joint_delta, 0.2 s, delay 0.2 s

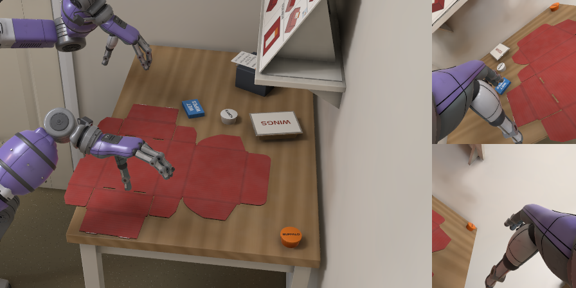R joints 98 46 -46 108 16 -75 47, 689 -247 955, 55 -21 -81, 82 -4 57, 96, tips 15 -12 123, 21 106 124, 4 106 125, -13 107 122. L joints 100 39 -27 116 52 -115 41, 544 206 964, 0 0 -100, -100 0 0, 96, tips 15 12 123, 21 -106 124, 4 -106 125, -13 -107 122. Torso joints 262. Base. Camera 897 -1270 1892, -5 78 -63, 99 9 4

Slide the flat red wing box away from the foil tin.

R536471481414686411458500t500500500i500500500m500500500r500500500 L498501500500499502500500 T501 B500500500
